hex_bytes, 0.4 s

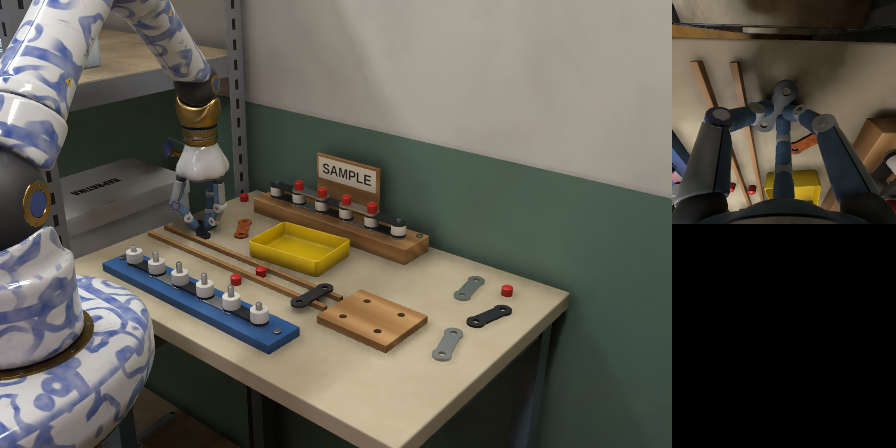R -231 521 1200, 0 100 1, 93 0 37, 7, tips 0 -22 146, 5 3 147, -7 3 147. Base. Camera 536, 0 40 92, 100 0 0

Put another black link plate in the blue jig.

7FC7FF7538058037EAE9A80087E7C17777AC78788C7A8789800800800
